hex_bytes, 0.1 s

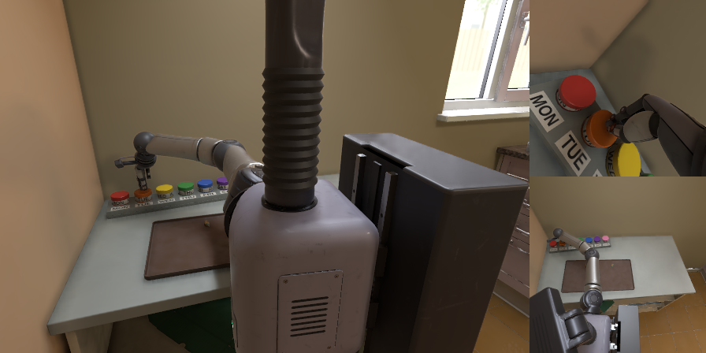R -423 391 948, 0 100 0, -52 0 85, 0, tips 12 37 103, 19 41 105, 4 41 104, -9 36 47. Base. Camera 461, 0 35 94, 100 0 0

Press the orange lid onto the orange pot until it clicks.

7377EB7F58048048BEFFF8008008008008008008008008008008007F4800800800
